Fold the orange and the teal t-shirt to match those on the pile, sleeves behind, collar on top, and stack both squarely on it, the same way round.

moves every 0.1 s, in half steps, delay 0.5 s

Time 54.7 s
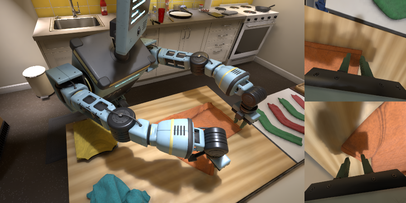C543 R567656329530594516453500588034e475608338 L618656381515598508547500412028e563600438

R501518497 L504516499
R500518500 L504516499
R500518500 L502516499
R501516497 L502514499
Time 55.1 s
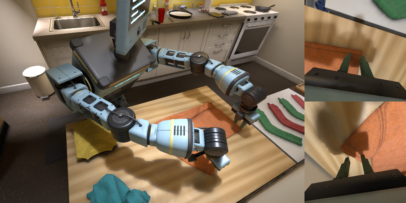C543 R567656329530594516453500588034e475609337 L618657381515598508547500412028e563601438

R502514499 L504512499
R500512500 L502510499
hold
hold
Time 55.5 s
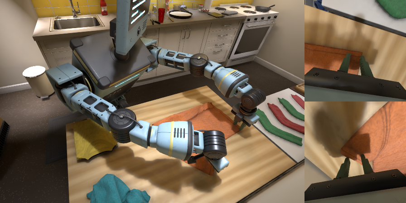C543 R567660329530594516453500588034e475610338 L618660381515598508547500412028e563603438

hold
R499504503500500500494 L499508503500500500494
R496504508500500500490 L497508505500500500490
R495504510 L496508508e507486517
